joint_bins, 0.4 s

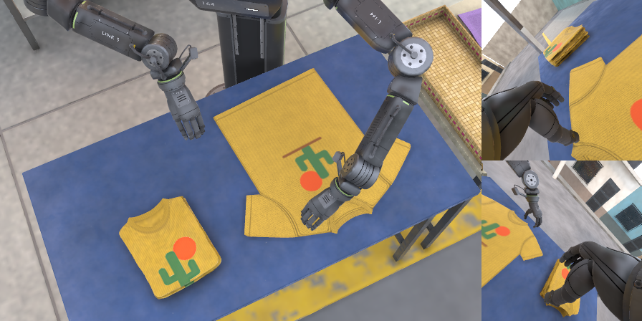R joints 114 38 -112 124 70 -49 55, 453 -31 1081, 0 -1 -100, 76 65 0, 59, tips 13 4 105, 18 75 105, 3 75 105, -10 76 102, -23 77 91. L joints 63 60 -88 79 108 -36 -46, 545 308 861, 0 0 -100, -65 76 0, 59, tips 13 -4 105, 18 -75 105, 3 -75 105, -10 -76 102, -23 -77 91. Torso joints 780. Base. Camera 1095 270 2268, -42 -12 -90, -20 98 -4

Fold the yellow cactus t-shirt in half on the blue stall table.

113 129 120 142 115 152 96 187 128 128 128 128 128 128 128 128 128 128 128 128 128 128 128 124 126 129 124 130 130 124 186 128 128 128 128 128 128 128 128 128 128 128 128 128 128 128 128 128 128 128
